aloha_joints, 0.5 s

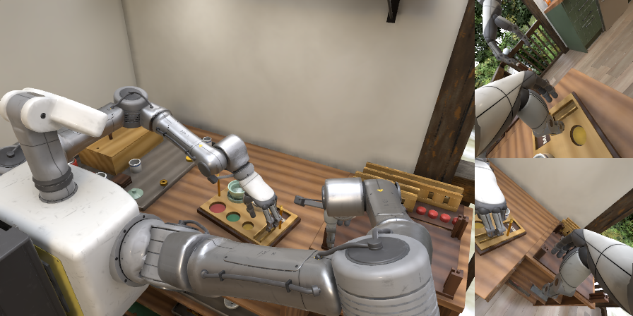R joints 42 122 -56 122 -82 32 -162, 447 -443 176, 0 0 -100, 100 9 0, 70, tips 12 8 134, 25 94 136, 6 94 135, -11 94 131. L joints 90 21 -86 106 80 -38 2, 483 -224 82, 9 -5 -99, 23 97 -3, 53, tips 13 -16 134, 26 -86 135, 7 -85 135, -11 -45 67. Torso joints 642. Base. Camera -247 -572 866, 71 41 -57, 49 -87 -2
[1.573, 0.371, -1.501, 1.853, 1.400, -0.666, 0.026, 0.51, 0.013, -0.016, 0.134, 0.026, -0.086, 0.135, 0.007, -0.085, 0.135, -0.011, -0.045, 0.067, 0.730, 2.124, -0.974, 2.136, -1.431, 0.551, -2.832, 0.67, 0.012, 0.008, 0.134, 0.025, 0.094, 0.136, 0.006, 0.094, 0.135, -0.011, 0.094, 0.131, 0.642, 0.000, 0.000, 0.000]

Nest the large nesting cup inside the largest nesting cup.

[1.538, 0.663, -1.495, 2.104, 1.516, -0.672, -0.113, 0.64, 0.012, -0.010, 0.134, 0.026, -0.093, 0.135, 0.007, -0.092, 0.135, -0.011, -0.044, 0.071, 0.731, 2.125, -0.976, 2.135, -1.428, 0.550, -2.835, 0.67, 0.011, 0.007, 0.134, 0.025, 0.094, 0.136, 0.006, 0.093, 0.135, -0.011, 0.094, 0.131, 0.642, 0.000, 0.000, 0.000]
